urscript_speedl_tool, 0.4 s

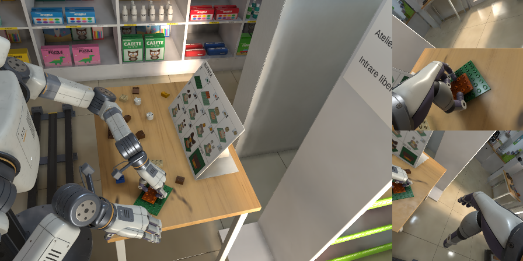R -66 768 357, 0 100 0, 97 0 25, 96, tips 15 -12 123, 21 106 124, 4 106 125, -13 107 122, -28 104 102. L -35 1022 626, -1 100 -1, -91 0 42, 20, tips 17 -22 107, 17 -70 107, 6 -45 63, -10 -42 56, -22 -42 51. Base. Camera 1035, 9 72 68, 99 -12 0

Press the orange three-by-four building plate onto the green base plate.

speedl(in_tool([0.000, 0.000, 0.000, 0.00, 0.00, 0.00]), a=5) # right
rq_move(0) # right
set_thumb([0.000, 0.000, 0.000]) # right
set_index([0.000, 0.000, 0.000]) # right
set_middle([0.000, 0.000, 0.000]) # right
set_ring([0.000, 0.000, 0.000]) # right
set_little([0.000, 0.000, 0.000]) # right
speedl(in_tool([0.000, 0.000, 0.025, 0.00, 0.00, 0.00]), a=5) # left
rq_move(243) # left
set_thumb([0.000, 0.000, 0.000]) # left
set_index([0.000, 0.000, 0.000]) # left
set_middle([0.000, 0.000, 0.000]) # left
set_ring([0.000, 0.000, 0.000]) # left
set_little([0.000, 0.000, 0.000]) # left
set_base([0.000, 0.000, 0.000])
